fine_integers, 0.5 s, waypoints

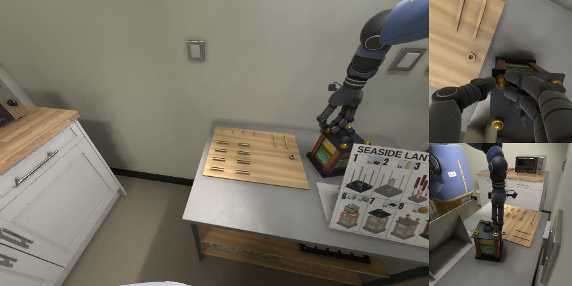R 809 -251 190, 0 0 -100, 47 -88 0, 13, tips 0 -19 176, 15 16 178, -15 17 178. Base. Camera 135 22 612, 70 24 -68, 32 -95 0
80863,-25114,18951,30461,7527,-66,1276,0,-1879,17604,1517,1621,17817,-1517,1673,17787,0,0,0

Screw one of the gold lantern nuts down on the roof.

81045,-25157,18843,30676,-6756,-49,0,0,-1400,17467,1517,1241,17658,-1517,1321,17671,-2,5,-1
